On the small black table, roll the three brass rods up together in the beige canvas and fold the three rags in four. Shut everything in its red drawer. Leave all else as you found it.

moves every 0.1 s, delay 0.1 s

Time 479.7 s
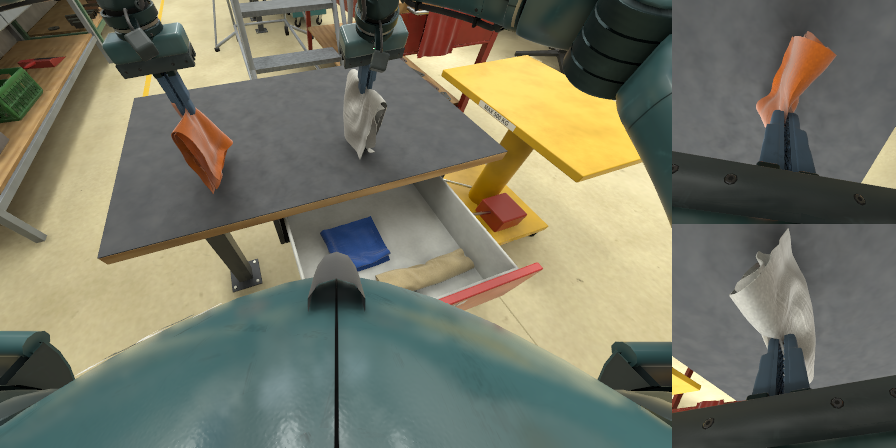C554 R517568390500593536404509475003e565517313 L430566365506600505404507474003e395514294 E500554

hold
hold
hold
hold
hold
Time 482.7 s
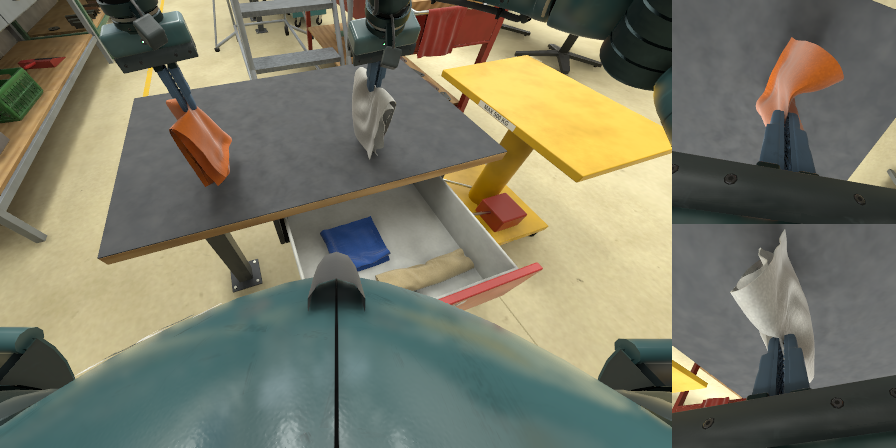C554 R521566386501593536403510476003e571515311 L433563361504600506409506458003e394511293 E500554

R513497486 L510493489498483499500
R512497486 L510495488499483500500
R512497486500500499500 L509498488499483500500
R512497487 L509500489499483500500
R513498487 L510500489499482499500
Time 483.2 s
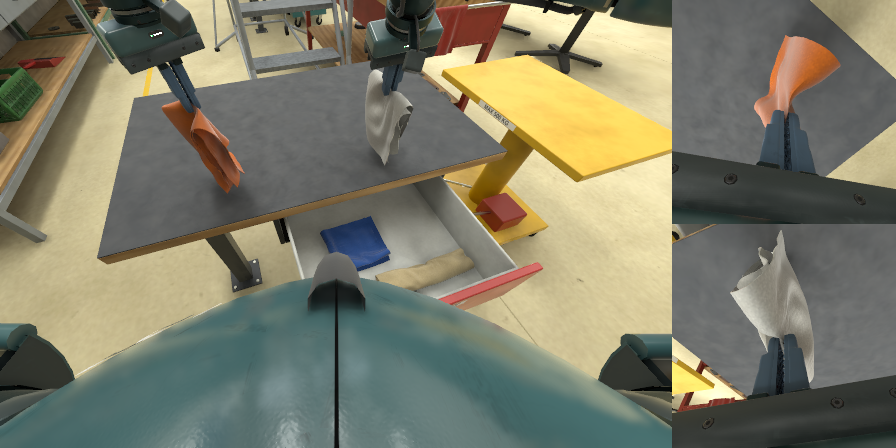C554 R529564378502593536404511476003e583511306 L439560354503600504430505429003e394508291 E500554

R515499486 L510500489499482499500e500493496
R516500485 L509500488499483500500
R517501485 L510499489499483500500
R518501485500500499500 L510500489499482500500
R517501486 L509500489499483500500
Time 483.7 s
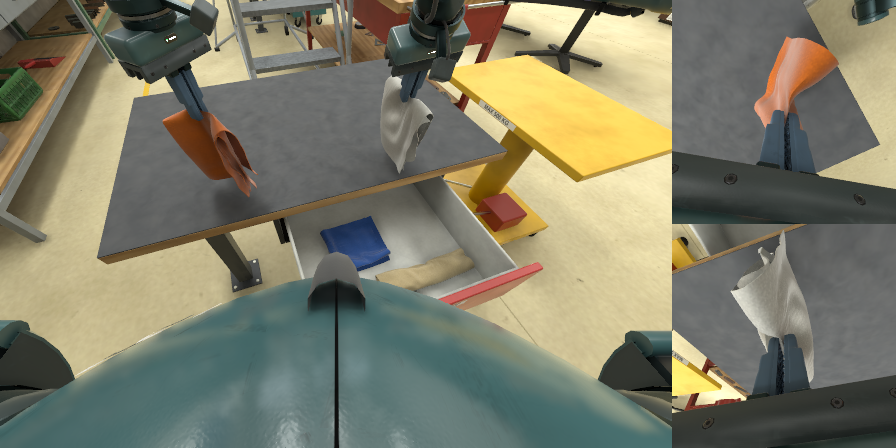C554 R536564371502593536404511476003e592510302 L444560349502600504454504411003e394506289 E500554

R517500486 L509500488499483500500
R518501485 L509500488499482500500
R518501485 L509499489500483500500
R517501485500501499500 L510499489500483500500
R517500486 L510500489499483500500e503492498
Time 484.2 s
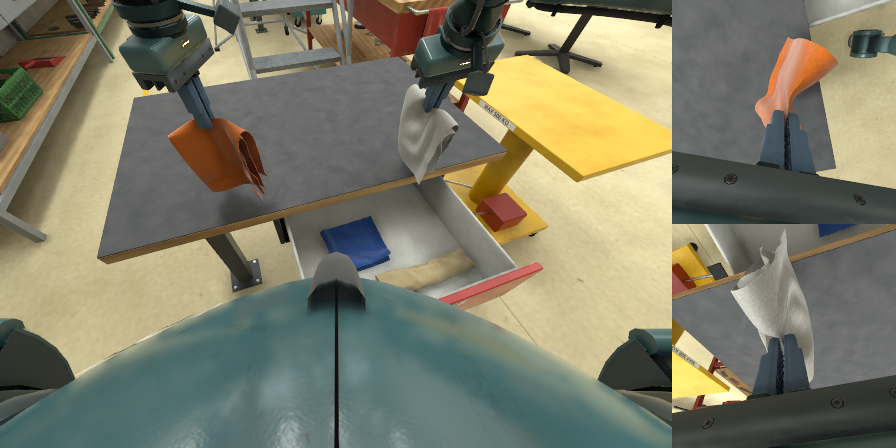C554 R546564363502593537404512476003e602510296 L448560343501600503485503401003e394503288 E500554

R517501486 L509500489499482500500e504491498
R517501485 L509499489500482500500
R517501485 L510500488500483500500
R517501486 L510500489499483500500
R515504489500500499500 L510500489499483500500
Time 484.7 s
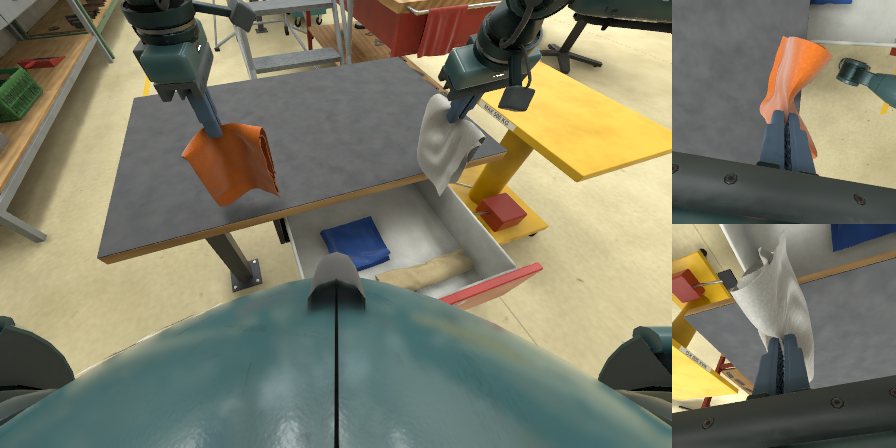C554 R555565355503593537404513477003e612512288 L454560336500600502517502402003e396500288 E500554

R512508491 L509500489500483500500
R511510492 L509500489500482500500
R511510492500501499500e507503492 L509499488500482500500
R511510492e507502491 L510499488500483501500
R510509492500500499500 L510500489500483500500e507490498
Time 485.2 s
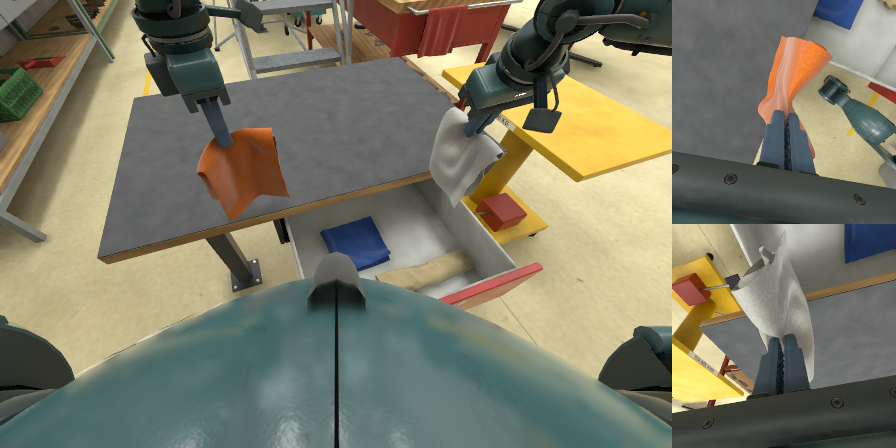C554 R562569350505593537404514477003e617514282 L459560330499600501548502413003e398496287 E500554

R511509492 L509500490500483500500
R511509492 L509500488500483500500
R511510492500501499500 L510499488500482500500
R511510492 L510499489500482501500
R511509492 L509500489500483501500
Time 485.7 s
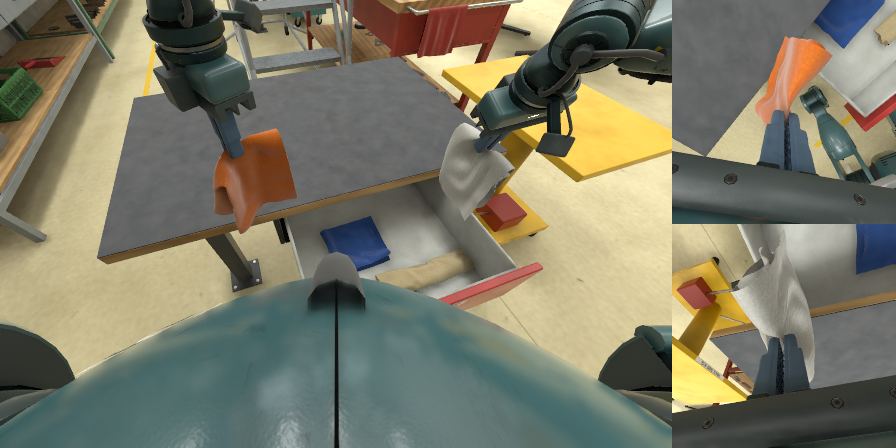C554 R569574345506593537404516478003e623518276 L464560323497600501576502435003e402491286 E500554

R510510493500500499500 L509500489500483500500
R506513496 L510501488500483500500
R503516499 L510503489500482500500e510489498
R501517500 L509503489500482501500
R501518500501501499500 L509503488500483501500
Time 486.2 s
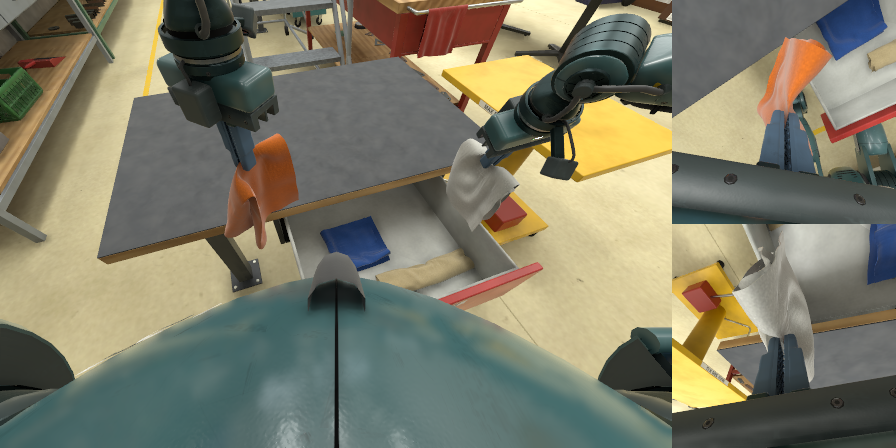C554 R572580343507593537404516478003e625521274 L469561318496600500592503460003e406487285 E500554

R501518500 L509503489500483500500
R500517500500500499500 L509503489500483500500
R501517501 L510503489501483501500
R501517501 L510503489501483501500
R501517500500501499500 L510503488500482501500
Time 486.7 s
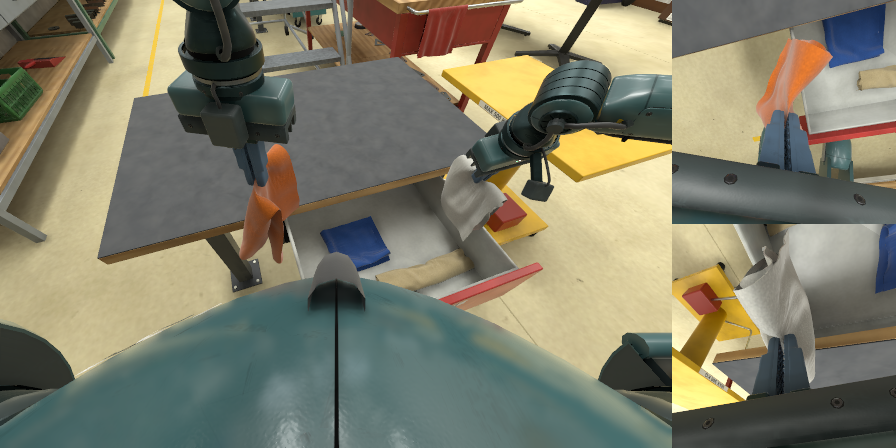C554 R573591343509592538404518479003e624524276 L474563311494600499600506494003e413482284 E500554

R501517500 L509503488500482500500
R501518500 L509503489501483500500
R501517500 L509503489501484501500e515489495
R500510500 L506502493500490501500e511492496
hold
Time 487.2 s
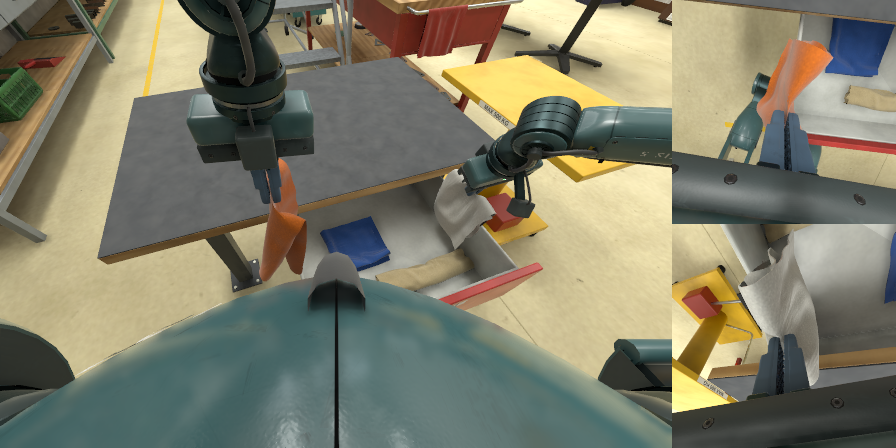C554 R573600343510592537404519479003e623527278 L479564305493600498597507523003e418478283 E500554

R500500500
hold
hold
hold
hold
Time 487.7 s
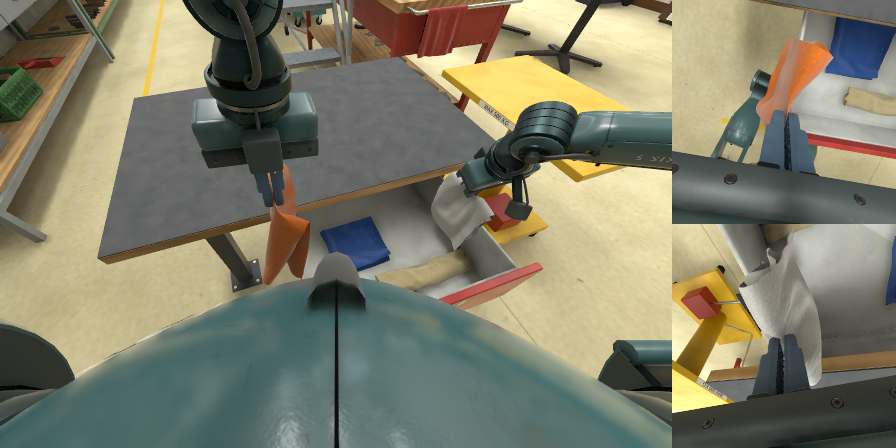C554 R573600343510592538404519479003e623527278 L479564305493600497596507526003e419477283 E500554

hold
hold
hold
hold
hold
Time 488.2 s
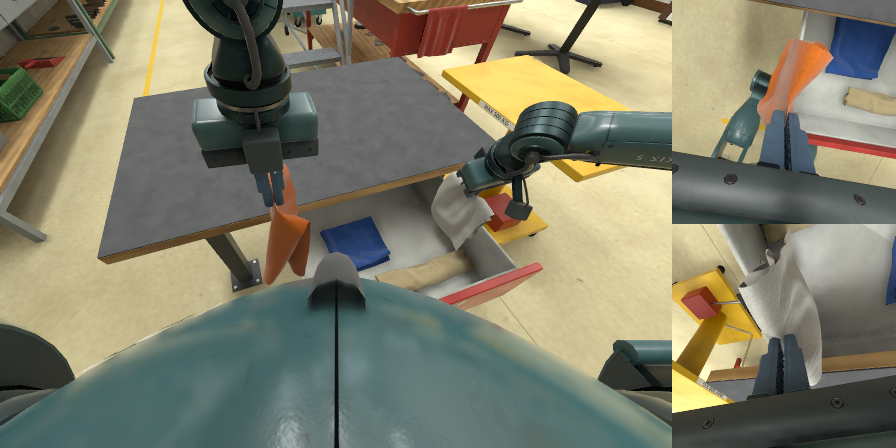C554 R573600343510592538404519479003e623527278 L479564305493600497596507526003e419477283 E500554

hold
hold
hold
R499504505
R499508510e493498510
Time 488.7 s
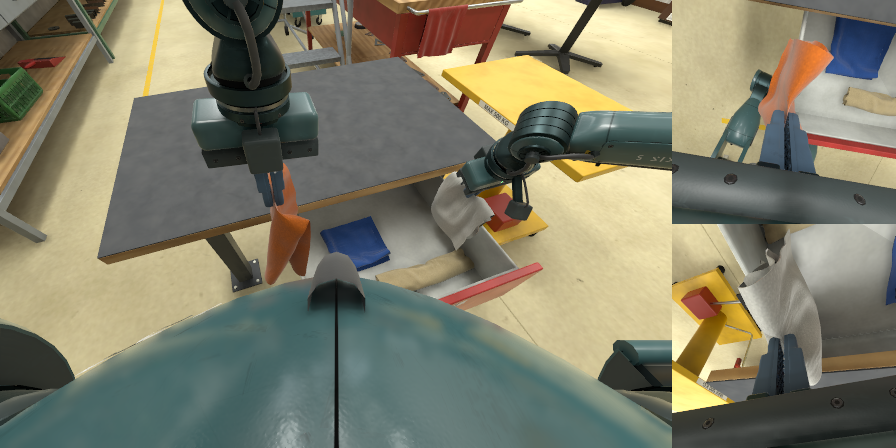C554 R573600343510592538404519479003e623527278 L479564305493600497596507526003e419477283 E500554

R499510512
R499510512
R500517509
R501522508
R500517510
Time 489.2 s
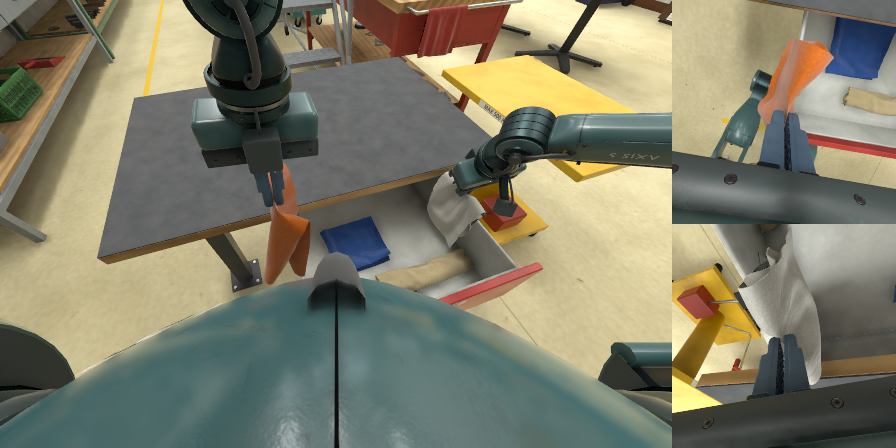C554 R573608349510592537404519479003e620529284 L479564305493600498596507526003e419477283 E500554

R498507512
R496502513501500500500
R497502513
R497502513
R496502512
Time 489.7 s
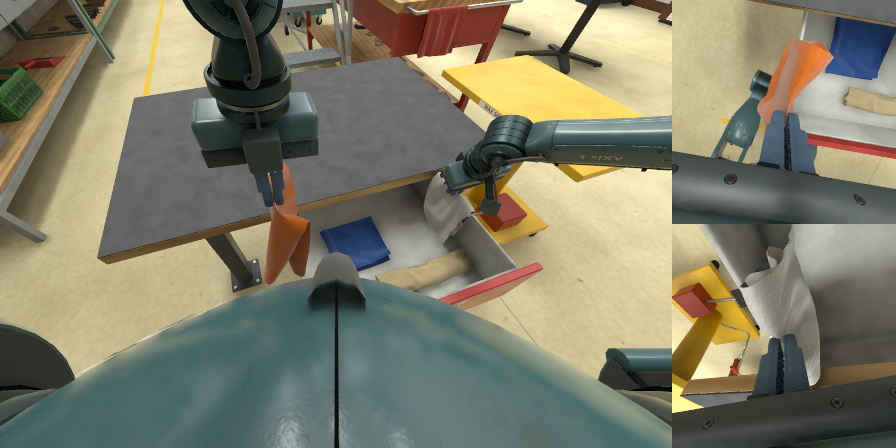C554 R572611355510592538404519479003e616530288 L479564305493600498596507526003e419477283 E500554

R493504506500499499500
R491507500
R489508496501499499500
R489509495501499499500
R487510495500499498500
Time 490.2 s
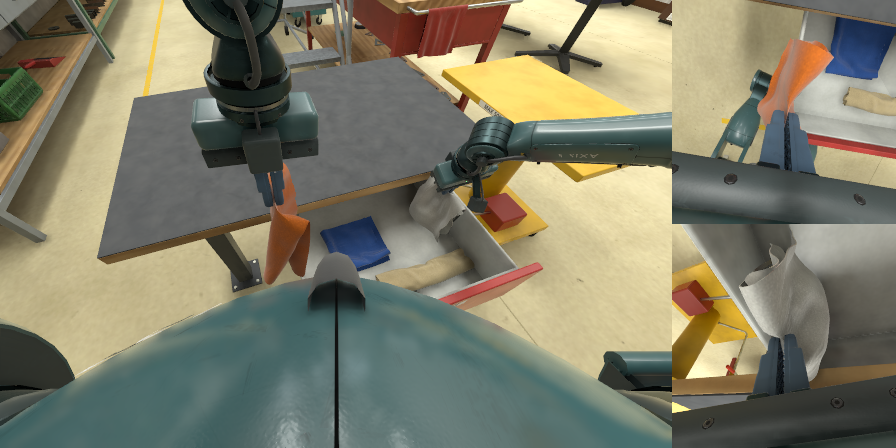C554 R568614357511592538404520478003e613531292 L479564305493600497596507526003e419477283 E500554

R484510495500500498500
R483510494501501498500
R484511494501501498500
R483514494
R482518493500500499500
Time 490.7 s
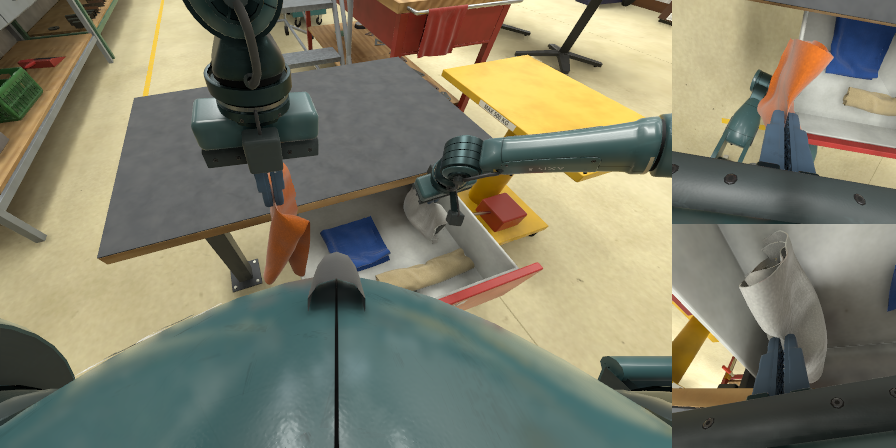C554 R559621354514591539405524479003e606535298 L479564305493600498596507526003e419477283 E500554

R482519493
R481519493500501499500
R481520494
R482520494
R483519494
